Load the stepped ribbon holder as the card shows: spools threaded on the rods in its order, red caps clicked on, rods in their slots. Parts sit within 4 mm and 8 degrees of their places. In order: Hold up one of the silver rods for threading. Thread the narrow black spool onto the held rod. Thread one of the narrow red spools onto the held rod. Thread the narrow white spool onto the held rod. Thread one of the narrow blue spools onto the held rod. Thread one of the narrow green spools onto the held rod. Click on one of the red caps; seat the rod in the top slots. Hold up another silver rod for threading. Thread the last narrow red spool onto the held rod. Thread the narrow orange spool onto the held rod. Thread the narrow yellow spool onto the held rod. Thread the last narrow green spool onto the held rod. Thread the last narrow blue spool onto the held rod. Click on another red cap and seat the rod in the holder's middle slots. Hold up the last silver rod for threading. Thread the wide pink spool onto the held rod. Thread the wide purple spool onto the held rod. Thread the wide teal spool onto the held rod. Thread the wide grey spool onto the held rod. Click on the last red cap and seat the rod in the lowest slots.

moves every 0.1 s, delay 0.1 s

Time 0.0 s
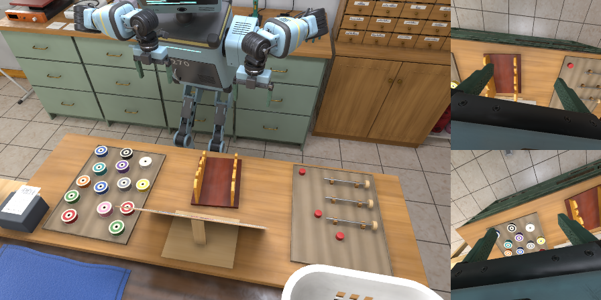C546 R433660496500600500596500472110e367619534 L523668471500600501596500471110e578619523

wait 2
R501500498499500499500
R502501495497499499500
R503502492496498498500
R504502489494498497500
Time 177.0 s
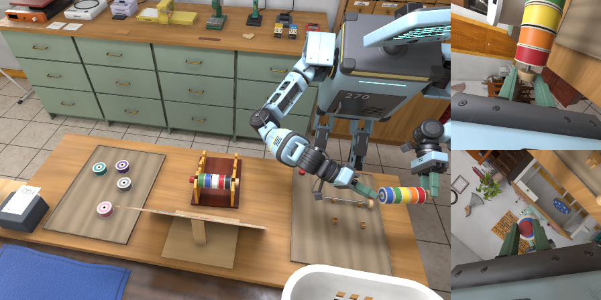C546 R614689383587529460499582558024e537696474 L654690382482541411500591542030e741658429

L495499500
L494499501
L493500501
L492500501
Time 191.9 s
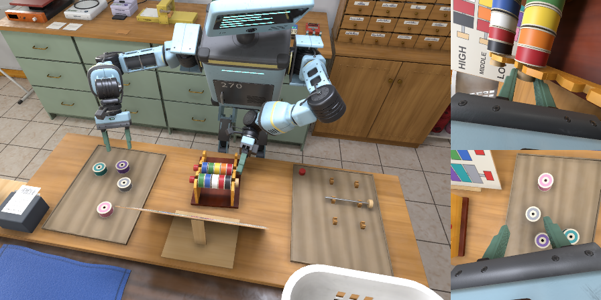C546 R404695436510586451402500480062e374668534 L512721431471547416503588548035e580649445

hold
hold
hold
hold
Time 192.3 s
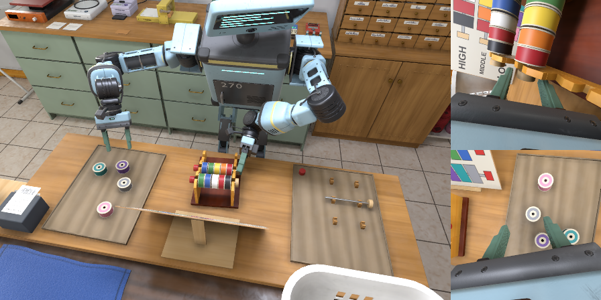C546 R404695436510586451402500480062e374668534 L512721431471547416503588548046e580649445

hold
hold
L508496508
L515490516501500499500
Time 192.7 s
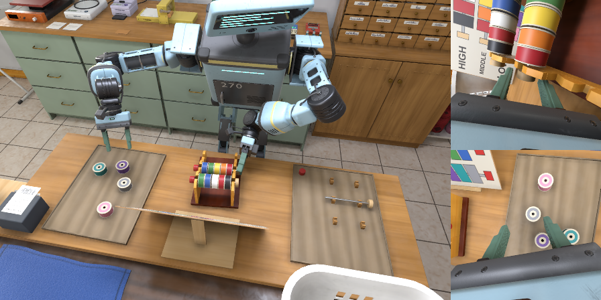C546 R404695436510586451402500480062e374668534 L512721431471547416503588548046e580649445

L517483519505501499500
L517480517510501498504
L519478509517500497500
L523479500521500496500e551461519
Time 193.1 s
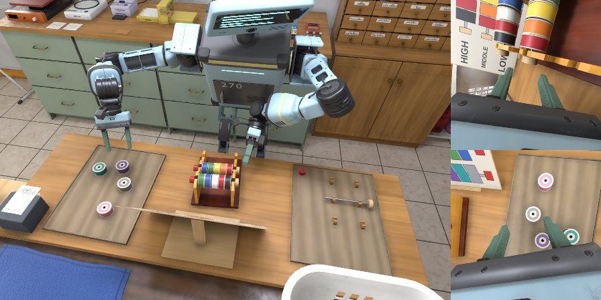C546 R404695436510586451402500480062e374668534 L519715438471554421505584555047e588642446

L533484492519501497500e560468526
L543491488515501498500e571491528
L549496486513500498500e576514530
L551498485511500498500e570522534
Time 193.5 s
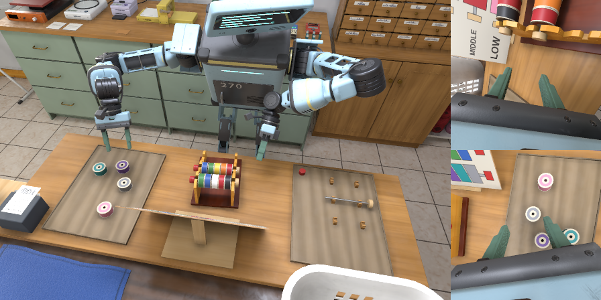C546 R404695436510586451402500480062e374668534 L533708436474574438509566575050e615631456

L551499484510501498500e561524538
L550498484509501498500e551520539
L550498484510500498500e542521537
L551498484510500498500
